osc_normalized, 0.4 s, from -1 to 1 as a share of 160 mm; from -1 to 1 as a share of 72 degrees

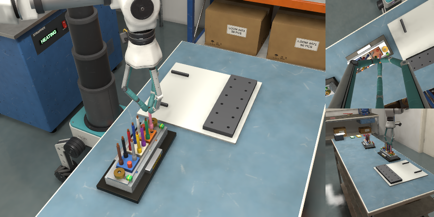R 497 -368 149, 0 0 -100, 83 55 0, 2, tips 0 -6 200, 6 4 199, -8 5 199. Base. Camera 868 -935 754, -37 64 -67, 89 46 -5

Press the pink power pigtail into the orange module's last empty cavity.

[-0.002, 0.002, -0.049, 0.000, 0.000, 0.000, 1.00, 0.000, 0.000, 0.000, 0.000, 0.000, 0.000, 0.000, 0.000, 0.000, 0.000, 0.000, 0.000]
